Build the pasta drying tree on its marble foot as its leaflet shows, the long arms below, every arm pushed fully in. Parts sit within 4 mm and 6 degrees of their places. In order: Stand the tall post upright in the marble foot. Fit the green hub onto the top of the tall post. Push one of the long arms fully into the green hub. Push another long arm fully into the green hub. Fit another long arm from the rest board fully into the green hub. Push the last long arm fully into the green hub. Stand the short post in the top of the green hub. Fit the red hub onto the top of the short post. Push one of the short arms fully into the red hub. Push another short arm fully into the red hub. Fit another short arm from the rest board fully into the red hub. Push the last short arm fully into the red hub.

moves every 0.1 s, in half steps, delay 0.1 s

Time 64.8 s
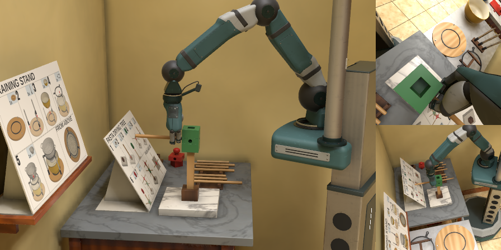C515 R493627680502580560491560420007t515536624i521558625m504558626e566520679

R500500500
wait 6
Rt500506498i500497499m500497499
Rt500499500i500501500m500501500
Rt500498500i500502500m500502500
Rt500496500i500504500m500504500
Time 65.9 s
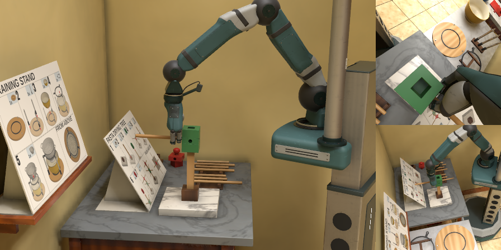C515 R494627680501580560491560420009t515535624i521559625m504559626e566520679

Rt500496500i500504500m500504500
hold
Rt500498500m500502500
hold
R500486493
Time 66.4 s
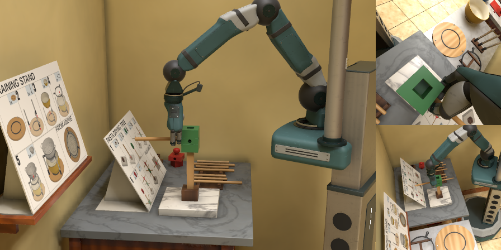C515 R494627680501580560491560420018t514531624i521564625m504564626e566520679

R499462484500496500500
R494452501500498500500
R483458541501506497500i500499500
R480478585501512497500t501499500
R486498614501510497500i500500501
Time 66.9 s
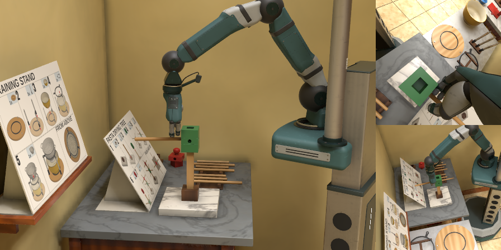C515 R492618682502580560491560420019t514530624i521564625m504564626e568518680

R506514623502502499500i500501500m500500499
R530530620502490499500
R554544606501484497500
R569558592501484497500
R579568578500488500500
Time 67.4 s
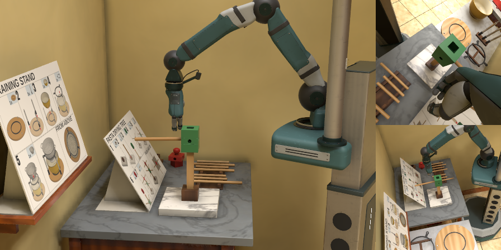C515 R496624713503580560494560420020t515529624i521564625m504564625e568519691

R584574568500494500500
R589578560
R589582556499500498500
R588582551499502498500
R587582550499506498500
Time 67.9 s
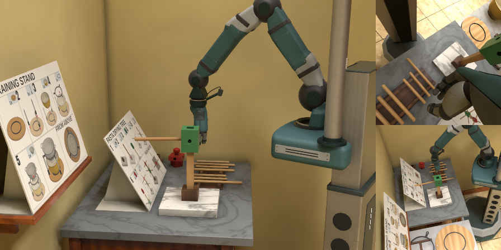C515 R519644731500580560499560420020t515529624i521564625m504564625e570519701

R587582550500508500500
R588582551500508500500
R583576547499508498500
R575570541499508498500
R558554532500506500500
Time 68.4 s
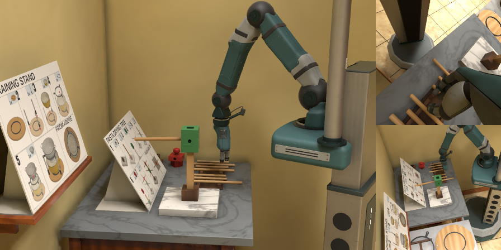C515 R544668746506580560493560420020t515529624i521564625m504564625e567529719

R540538522500506500500
R523522511
R509508504
hold
hold
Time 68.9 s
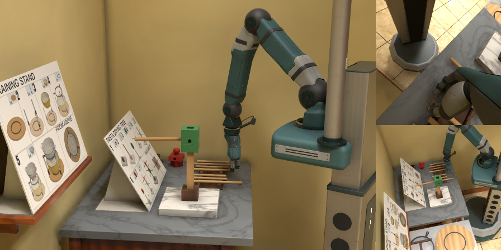C515 R552675751508580559491560420020t515529624i521564625m504564625e567532725

R498504501
R497520502
R493536504501500502500
R492538510
R494530513
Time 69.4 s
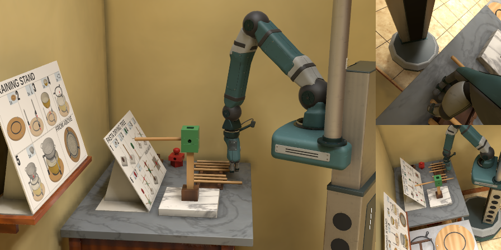C515 R551679751507580560491560421020t515529624i521564625m504564625e564535727

R490518511
R485508507
R489504502
hold
hold
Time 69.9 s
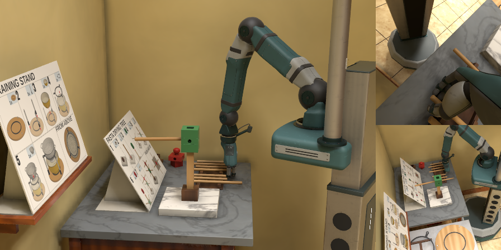C515 R548684753507580560490560421020t515529624i521564625m504564625e562540729

hold
Rt500505500i500496500m500496500
hold
Rt500505500i500496500m500496500
Rt500504500i500496500m500496500
Rt500504500i500496500m500496500
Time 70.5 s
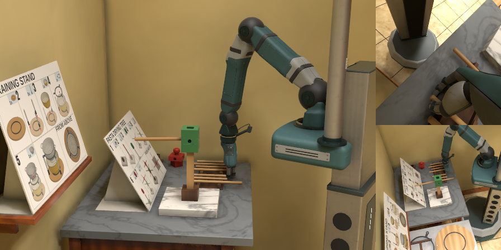C515 R548684753507580560490560421011t515534624i521560625m504560625e562540729

Rt500499500m500501500
Rt500504498i500498499m500500499
Rt501509497i499497498m500498499
Rt501512496i499495498m500497499
Rt501510497
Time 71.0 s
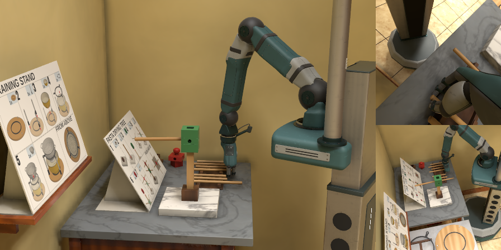C515 R548684753507580560490560421008t515536624i521559625m504559625e562540729

R509500499i500494498
R527500498500504500500m500496499
R537498496500508500500
R537498496500508500500
R527500498
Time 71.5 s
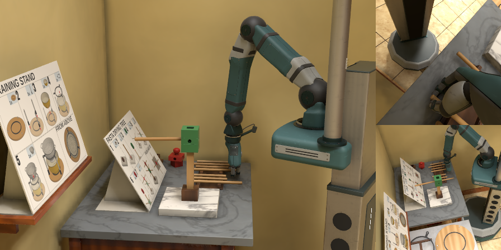C515 R554684753509580560487560421007t515536624i521558625m504559625e563539730

hold
hold
hold
Rt500504499i500497499m500498499
Rt499500500i500499500m500499500
Rt500498500i500502500m500502500
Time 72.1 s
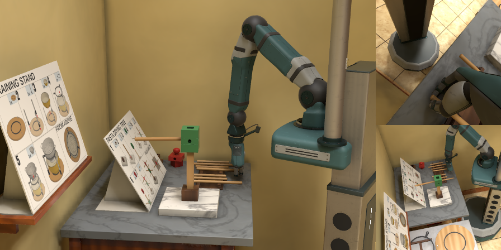C515 R557684753510580559487560421008t515536624i521559625m504559625e565539731

Rt500497500i500504500m500504500
hold
Rt500498500m500503500
Rt500498500
Ri500501500
R491500501t500498500
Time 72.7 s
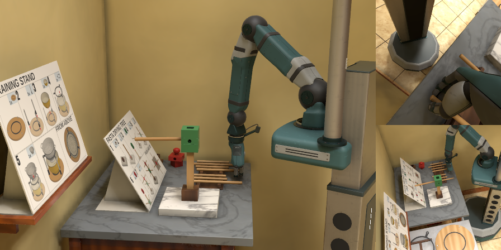C515 R557684753510580559487560421016t515532624i521563625m504564626e565539731

R473500502500496500500
R464500503500492500500
R464500503500494500500
R476500503500496500500
R489500502
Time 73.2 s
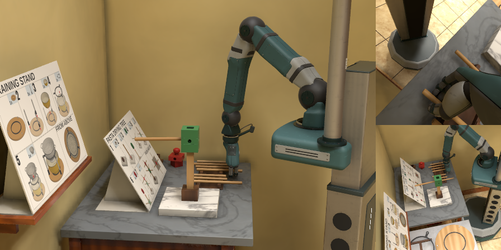C515 R549684753508580560490560421019t514530624i522563625m504564626e562540729

hold
hold
Rt501504500i500496500m501494500
hold
Rt500504500i500496500m500494499
Rt500503500i500495500m500494499
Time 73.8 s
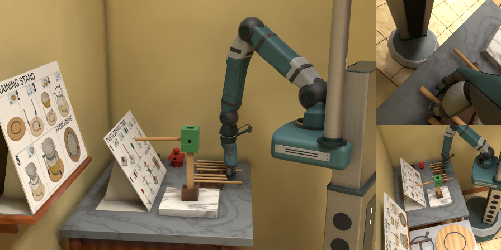C515 R549684753507580560490560421012t515533624i522561625m504560626e562540729

Rt500499500m500499500
Ri500495500
Rt501505499i499499499m500498499
Rt501511497i499497498m500496498
Rt502515496i499494497m500495498
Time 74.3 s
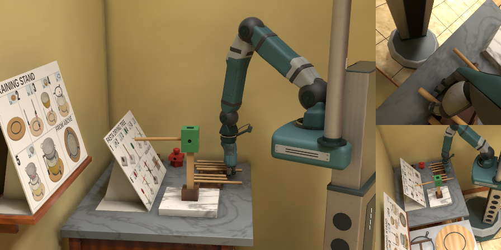C515 R549684753507580560490560421010t515532624i521556626m504558626e562540729

Ri500492497
R500496500t501512496
R499474498
R495448496500504500500
R483434480500516500500
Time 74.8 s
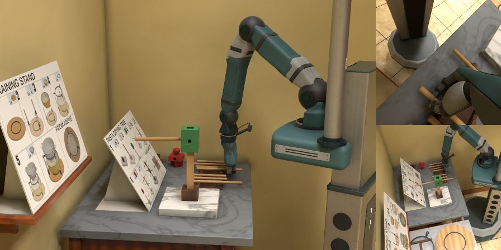C515 R548682753507580560490560421007t515535624i522557625m504557626e563538728

R468430463500530500500
R447430446499546498500
R437430433499560498500
R432428429500566500500
R433430431500566500500
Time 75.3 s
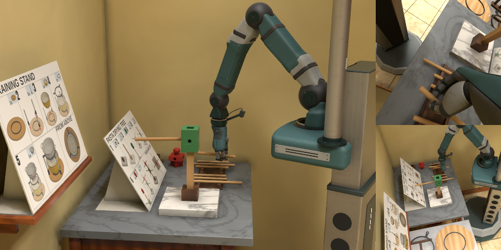C515 R539663742527580554465560428007t515535624i522557625m504557626e566526713

R435432432500566500500
R437434436500566500500
R438434437500568500500
R439436439499568498500
R442438440499566498500
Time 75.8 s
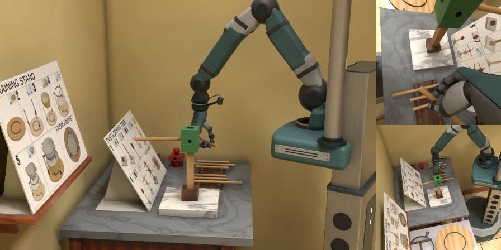C515 R522644722553580528429560463007t515535624i522557625m504557626e569520700

R445440442500564500500
R451444443500560500500
R457452446500550500500
R471472452500528500500
R485490460500510500500
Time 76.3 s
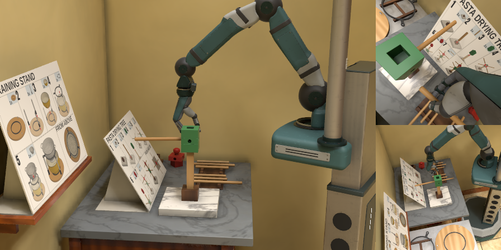C515 R508628705560580495421561506007t515535624i522557625m504557626e570518693

R492498476
hold
hold
R501500502
hold
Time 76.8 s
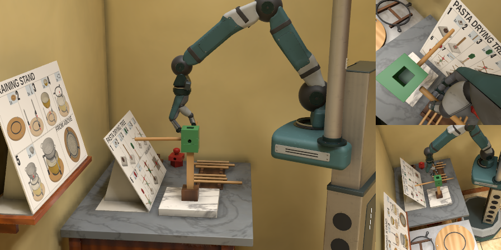C515 R506627699560580493421561510007t515535624i522557625m504557626e570518691

R500502496500498500500t500512496m500494497
R499504491
hold
R501500497
R501500497
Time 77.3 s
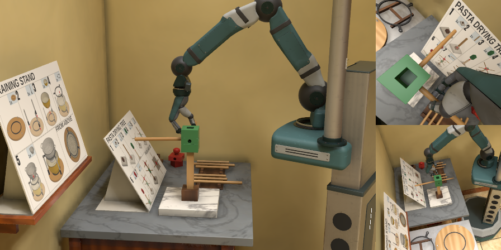C515 R506627698560579493421561509007t515535624i522557625m504557625e569518691

R500500493
R498500489
R498500489
R498500489
R500500488
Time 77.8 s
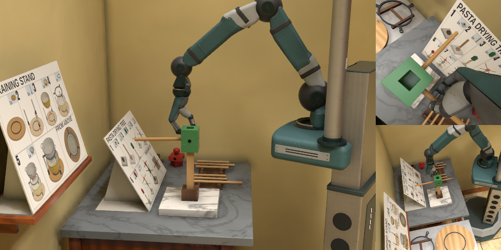C515 R506628696560580493421561509007t515535624i522557625m504557625e569518690

R500498488
R498498489
R499498491
R499500491
R500500488499500498500
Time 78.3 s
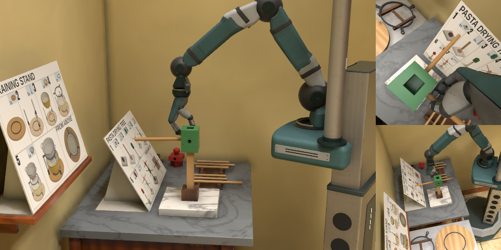C515 R505627693560580493421561509007t515535624i522557625m504557625e569518689

R500500488
R498498489
R498498489
R500500493
R501500497
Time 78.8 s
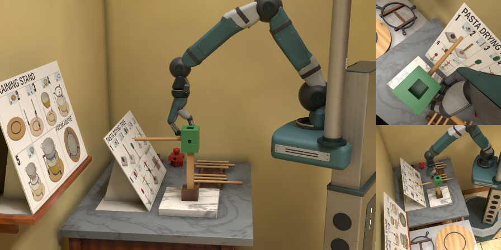C515 R505627690561579493421561509007t514535624i522557625m504557625e569518688

R500500500
hold
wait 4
Rt500506499i499496499m501497499
Rt501500500i500499500m500499500
Rt500498500i500502500m500502500
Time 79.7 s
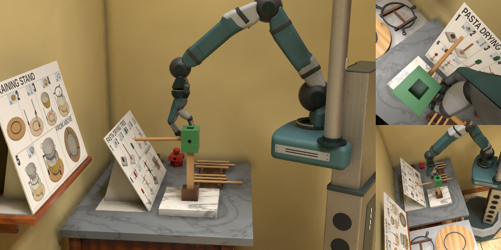C515 R505627690561579493421561509008t514534624i521557625m504557625e569518688

Rt500496500i500504500m499504500
Rt500496500i500505500m500505500
Rt500498500
hold
hold
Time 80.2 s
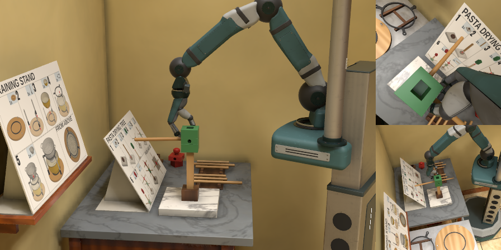C515 R505627690561579493421561509018t514530624i522562625m504563626e569518688

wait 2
R494488501
R483466503500502500500
R490452518500508500500
R511448540500518500500i500501500m500502500
R540456565500530500500
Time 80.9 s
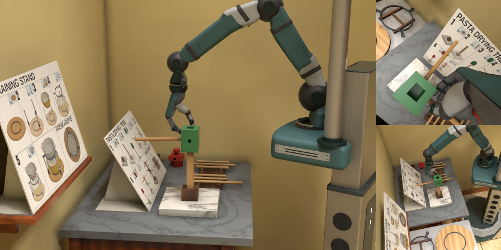C515 R503620693560579491422561512018t514530624i522563625m504563626e573516689

R569468584500540500500t501499500i500501500
R581490596499548498500i500501500
R581514600499554498500
R574538600500556500500
R566558598500556500500
